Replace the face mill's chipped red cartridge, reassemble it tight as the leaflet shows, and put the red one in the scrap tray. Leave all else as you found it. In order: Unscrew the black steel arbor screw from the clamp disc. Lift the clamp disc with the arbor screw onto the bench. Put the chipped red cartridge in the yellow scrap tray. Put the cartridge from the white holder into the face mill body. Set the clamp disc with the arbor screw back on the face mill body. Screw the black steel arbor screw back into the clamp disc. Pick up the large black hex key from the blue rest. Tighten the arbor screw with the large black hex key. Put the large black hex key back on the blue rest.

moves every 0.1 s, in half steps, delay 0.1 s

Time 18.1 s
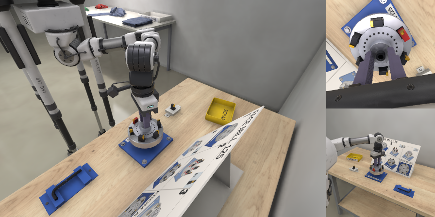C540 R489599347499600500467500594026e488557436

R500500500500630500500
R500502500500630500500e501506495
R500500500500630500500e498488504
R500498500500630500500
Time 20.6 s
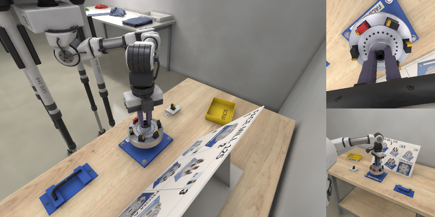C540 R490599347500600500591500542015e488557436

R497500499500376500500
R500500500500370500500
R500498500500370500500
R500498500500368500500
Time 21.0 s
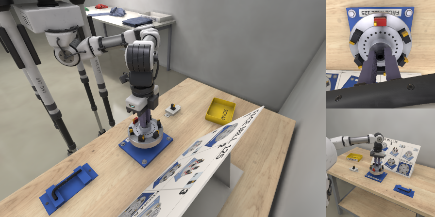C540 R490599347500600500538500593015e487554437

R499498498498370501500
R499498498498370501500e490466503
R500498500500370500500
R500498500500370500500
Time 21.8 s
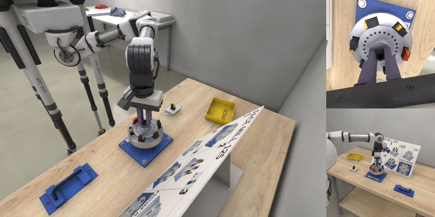C540 R489599347500600500401500516015e484543437

R500498500499370498500e502504499
R500498500499370498500
R500498500500368500500e500500500
R500498500500368500500e500500500
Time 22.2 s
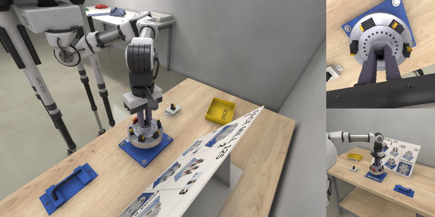C540 R489599347500600500426500433015e484543437

R500498500500370500500e502504499
R500498500500370500500e500500500
R500498500500370500500
R500498500500370500500e500502500
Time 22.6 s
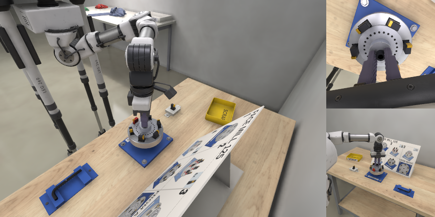C540 R489599347500600500496500400015e484543437

R500498500500370500500e500500500
R500498500500378500500
R500498500500420500500
R500498500500466500500
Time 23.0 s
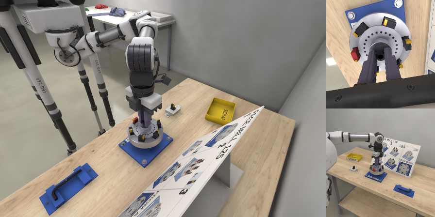C540 R489599347500600500582500442015e484542437

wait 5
R500496500
hold
hold
R500496500500500500510
hold
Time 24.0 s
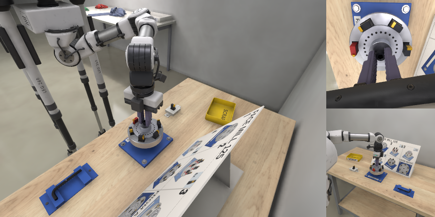C540 R489599347500600500589500455015e483540437

hold
hold
R500502500500526500500
R500502500500574500500
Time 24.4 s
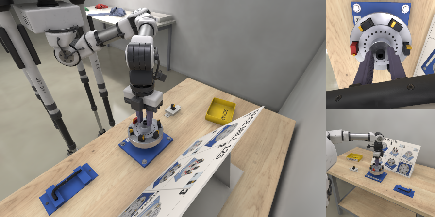C540 R489598347500600500589500455025e483540437

R498502501500614500500
R500500500500628500500e513538502
R500500500500630500500
R500502500500630500500
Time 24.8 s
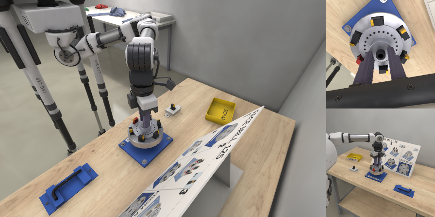C540 R489598347500600500533500406025e485545437

R498502501500630500500
R499500498500630500500
R499500498500630500500
R500500500500630500500e507530496
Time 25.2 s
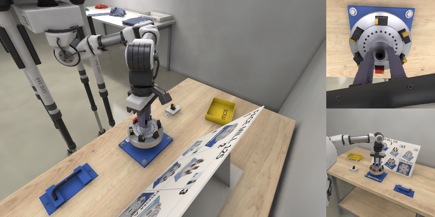C540 R489598347500600500457500410025e487551437

R500500500500630500500
R500502500500630500500
R499500498500630500500
R500500500500630500500e499494505
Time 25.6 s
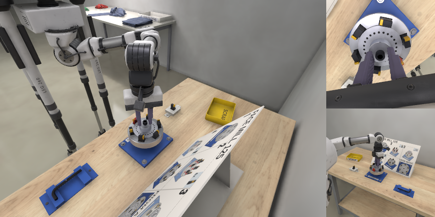C540 R489598347500600500403500477025e488556436

R500500500500630500500
R501500502500630500500
R500500500500630500500
R500500500500630500500e498490501
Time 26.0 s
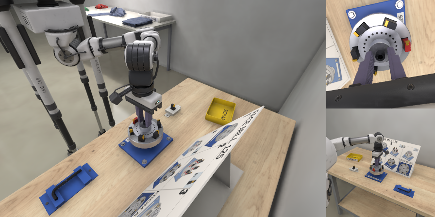C540 R489598347500600500429500571025e488557436

R499500498500630500500
R500498500500630500500
R500502500500630500500e502510499
R500500500500630500500e498488504
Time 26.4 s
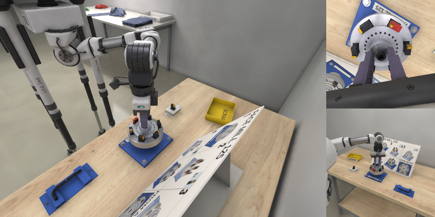C540 R489598347500600500511500599025e488557436

R500500500500630500500
R500498500500630500500
R500502500500604500500
R500500500500556500500
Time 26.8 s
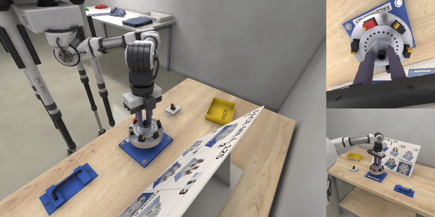C540 R489598347500600500584501554025e488557436

hold
hold
hold
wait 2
R500502500
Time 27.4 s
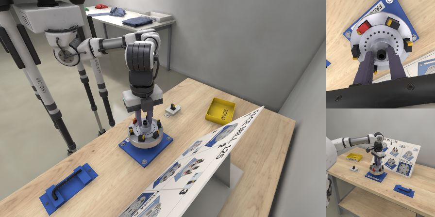C540 R489598347500600500591501542025e488558436

hold
hold
hold
R500500500500500500475
hold
